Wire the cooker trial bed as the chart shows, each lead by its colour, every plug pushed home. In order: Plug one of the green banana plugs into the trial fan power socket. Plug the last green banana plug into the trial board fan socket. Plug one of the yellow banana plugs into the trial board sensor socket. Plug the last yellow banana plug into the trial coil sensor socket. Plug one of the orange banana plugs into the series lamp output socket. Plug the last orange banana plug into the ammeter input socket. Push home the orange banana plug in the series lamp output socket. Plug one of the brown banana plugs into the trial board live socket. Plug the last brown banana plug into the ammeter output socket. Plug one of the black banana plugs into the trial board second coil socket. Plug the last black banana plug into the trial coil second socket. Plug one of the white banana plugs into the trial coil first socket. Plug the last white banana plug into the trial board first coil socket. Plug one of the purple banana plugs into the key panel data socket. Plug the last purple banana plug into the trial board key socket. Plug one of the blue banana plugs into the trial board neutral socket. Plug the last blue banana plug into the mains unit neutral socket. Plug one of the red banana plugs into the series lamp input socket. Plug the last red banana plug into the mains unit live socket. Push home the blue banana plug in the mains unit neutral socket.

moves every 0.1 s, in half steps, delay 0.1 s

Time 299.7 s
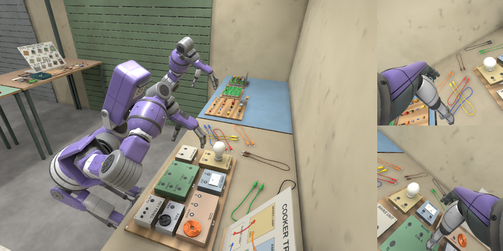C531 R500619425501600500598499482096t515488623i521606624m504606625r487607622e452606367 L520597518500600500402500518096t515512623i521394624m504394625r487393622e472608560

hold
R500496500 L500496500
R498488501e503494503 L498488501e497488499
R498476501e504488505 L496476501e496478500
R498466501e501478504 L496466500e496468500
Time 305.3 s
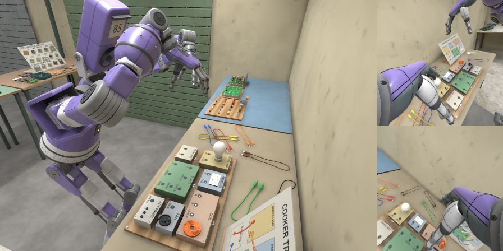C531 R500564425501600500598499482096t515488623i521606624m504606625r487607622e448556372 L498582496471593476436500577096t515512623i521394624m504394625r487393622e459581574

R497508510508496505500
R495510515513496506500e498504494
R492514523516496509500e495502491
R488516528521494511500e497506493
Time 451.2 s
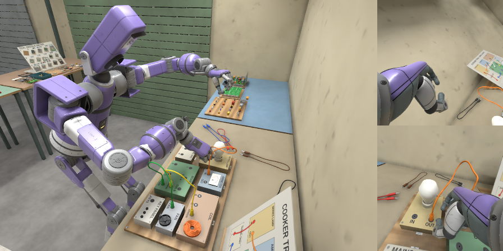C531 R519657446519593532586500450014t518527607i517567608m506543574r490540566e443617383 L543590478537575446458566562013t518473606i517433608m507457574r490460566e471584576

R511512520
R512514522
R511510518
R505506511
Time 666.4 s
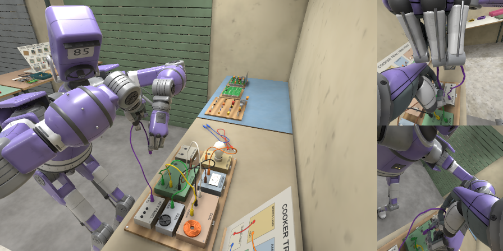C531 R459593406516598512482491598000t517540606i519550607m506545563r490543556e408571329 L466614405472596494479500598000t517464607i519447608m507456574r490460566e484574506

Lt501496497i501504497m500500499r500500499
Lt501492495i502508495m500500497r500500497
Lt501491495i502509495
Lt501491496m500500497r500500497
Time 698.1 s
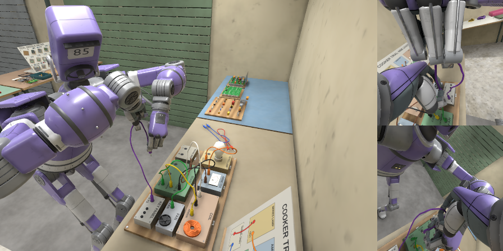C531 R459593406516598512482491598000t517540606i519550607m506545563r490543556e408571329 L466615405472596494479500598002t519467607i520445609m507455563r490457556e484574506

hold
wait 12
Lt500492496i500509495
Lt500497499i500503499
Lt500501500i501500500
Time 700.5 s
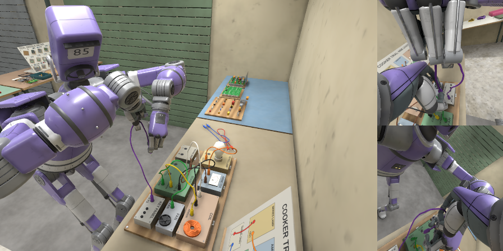C531 R459593406516598512482491598000t517540606i519550607m506545563r490543556e408571329 L466615405472596494479500598011t518471607i518436608m507456569r490458561e484574506

Lr500501503
hold
hold
hold
L500496500
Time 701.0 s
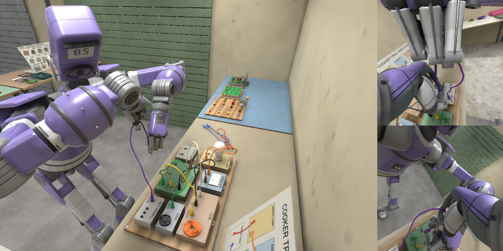C531 R459593406516598512482491598000t517540606i519550607m506545563r490543556e408571329 L466615405472596494479500598009t518470606i518436608m507456574r490460566e484574506

L500494500
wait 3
Lt500499500i500502500
Lt500495500i501505500
Li501505500
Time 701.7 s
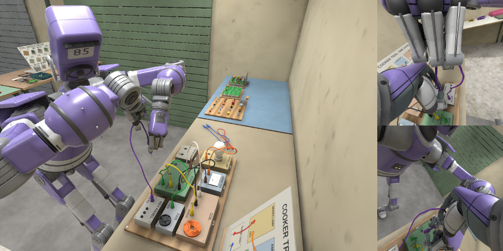C531 R459593406516598512482491598000t517540606i519550607m506545563r490543556e408571329 L466614405472596494479500598009t518470606i518436608m507456574r490460566e484574506

Li501505500
Li500505500
Lt500499500i500505500
Lt499498500i500505500
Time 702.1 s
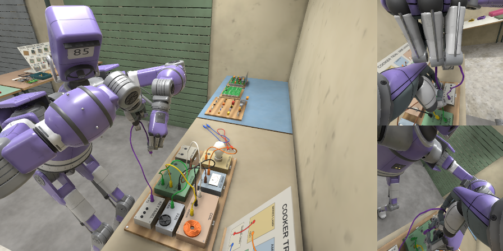C531 R459593406516598512482491598000t517540606i519550607m506545563r490543556e408571329 L466614405472596494479500598001t518465606i519443608m507456574r490460566e484574506

Lt500497500i501505499
Lt500497500
Lt501498499i501503498
Lt501494496i501507495m500500497r500499498
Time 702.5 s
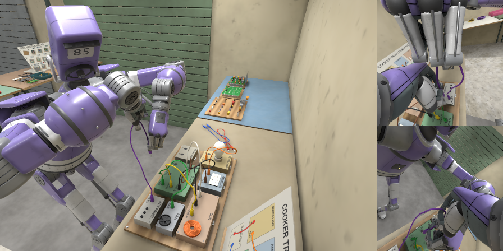C531 R459593406516598512482491598000t517540606i519550607m506545563r490543556e408571329 L466614405472596494479500598000t518464607i519447609m507456574r490460566e484574506

Lt501490494i502511493r500500497
Lm500500497r500500497
Lm500500497r500500497
Lm500500497r500500497
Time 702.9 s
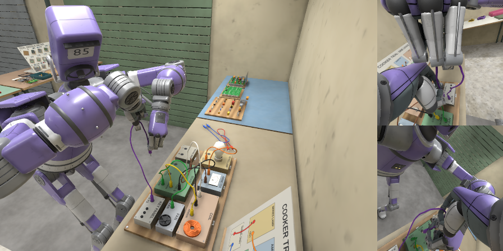C531 R459593406516598512482491598000t517540606i519550607m506545563r490543556e408571329 L466614405472596494479500598000t518464606i519447608m507456571r490460563e484574506

Lm500500497
Lm500500497r500499497
hold
Lm500500497r500499497
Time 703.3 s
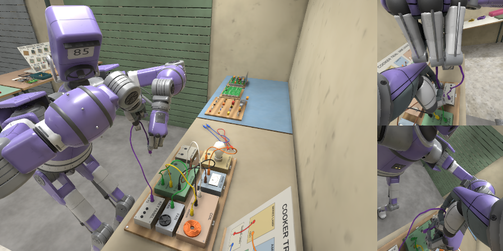C531 R459593406516598512482491598000t517540606i519550607m506545563r490543556e408571329 L466614405472596494479500598000t518464606i519447609m507456567r490459559e484574506

hold
Lm500500497r500499498
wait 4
R500502500t502509495i502493495
R500504500t500498502i499503500m500499503r500499502
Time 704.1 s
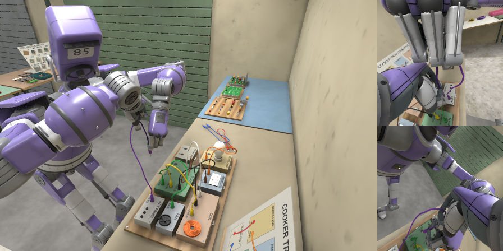C531 R459593406516598512482491598000t517540606i519550607m506545563r490543556e408571329 L466614405472596494479500598000t518464606i519447609m507456563r490458556e484574506

R502504501t498483504i497520503m500497506r500497506
R502504501t498476504i496529503m500499509r500499507
R500504500t498477502i496528502m500500507r500499506
R500506500m500501505r500500505
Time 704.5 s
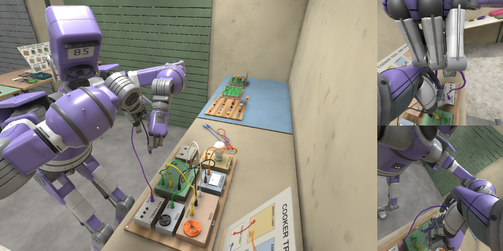C531 R459594406516598512482491598013t516526610i517567610m506543569r490540561e409571329 L466614405472596494479500598000t518464606i519447609m507456563r490458556e484574506

Rt500495499i500505500
R500504500i500499500
R502504501m500500501
R502504501
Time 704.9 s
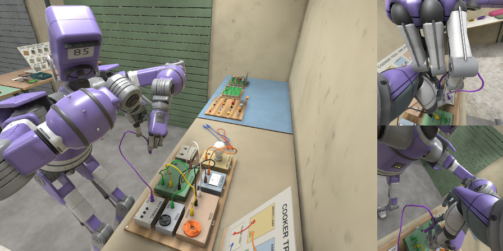C531 R459595406516598512482491598034t515514610i515582611m506544574r490540566e409572329 L466614405472596494479500598000t518464606i519447609m507456563r490458556e484574506

R500504500
hold
R498492499
R496480499
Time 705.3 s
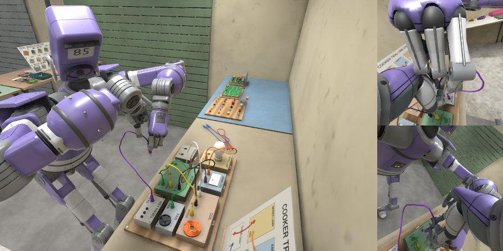C531 R459596406516598512482491598033t515514609i515581611m506544574r490540566e409572329 L466614405472596494479500598000t518464606i519447609m507456563r490458556e484574506

R494472498
R495472496
R498472496
R495470496
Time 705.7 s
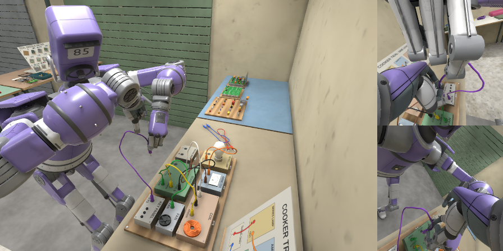C531 R458591405516598512482491598033t515514609i515581611m506544574r490540566e408570329 L466614405472596494479500598000t518464606i519447609m507456563r490458556e484574506

R494464498
R494460495e495476503
R494462495
R495468496
